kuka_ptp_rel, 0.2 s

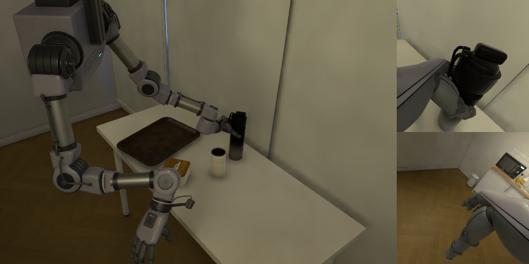R joints -1 15 96 -21 -107 114, 356 -473 1016, 9 -5 -99, -47 -88 0, 96, tips 15 -12 123, 26 105 124, 5 106 125, -16 106 122, -40 102 103. L joints 25 5 41 110 39 -19, 616 376 895, 81 7 -58, 8 -100 0, 75, tips 15 -5 124, 26 -102 126, 5 -89 125, -14 -87 122, -37 -91 108. Torso joints 681. Base. Camera 511 -1158 1923, -5 83 -56, 100 6 0

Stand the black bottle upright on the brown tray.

L: GRIP(58.5)
L: SET_thumb({thumb_x 0.5, thumb_y -12.3, thumb_z -0.6})
L: SET_index({index_x -0.4, index_y 7.4, index_z 2.0})
L: SET_middle({middle_x 0.0, middle_y -1.3, middle_z 0.1})
L: SET_ring({ring_x -0.2, ring_y -4.5, ring_z 0.0})
L: SET_little({little_x 0.0, little_y 1.4, little_z 1.0})
